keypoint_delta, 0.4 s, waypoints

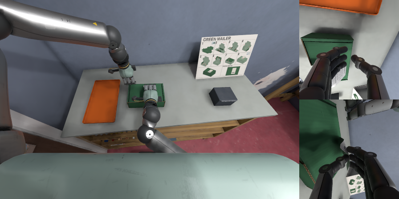R 2 497 405, -3 35 93, 0 -93 35, 0, tips 0 -9 144, 23 3 146, 0 5 147, -23 3 145. L -119 502 474, 8 98 20, -6 -19 98, 9, tips 0 14 145, 23 -13 147, 0 -13 146, -23 -13 146. Base. Head 0 57. Camera 1464, 0 84 54, 100 0 0

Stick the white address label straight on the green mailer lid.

R500517491499503498499495501t500505497i500500500m500496498r500500499 L538504501501502496500500505t500500501i500499500m500500500r500499500 B500500500
